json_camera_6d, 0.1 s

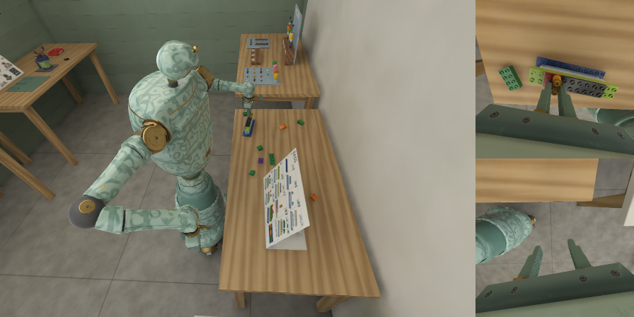R -167 345 919, 3 67 74, 17 73 -67, 50. L 81 -320 1617, 4 67 74, -21 73 -65, 14. Base. Camera 1087, -3 -67 -74
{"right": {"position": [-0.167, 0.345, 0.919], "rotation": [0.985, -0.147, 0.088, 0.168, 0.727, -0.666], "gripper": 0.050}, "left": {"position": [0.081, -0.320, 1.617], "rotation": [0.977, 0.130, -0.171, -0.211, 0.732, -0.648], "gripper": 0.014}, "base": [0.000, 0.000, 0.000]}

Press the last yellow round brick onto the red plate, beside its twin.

{"right": {"position": [-0.167, 0.345, 0.919], "rotation": [0.985, -0.147, 0.088, 0.168, 0.727, -0.666], "gripper": 0.050}, "left": {"position": [0.081, -0.315, 1.622], "rotation": [0.977, 0.130, -0.171, -0.211, 0.732, -0.648], "gripper": 0.000}, "base": [0.000, 0.000, 0.000]}
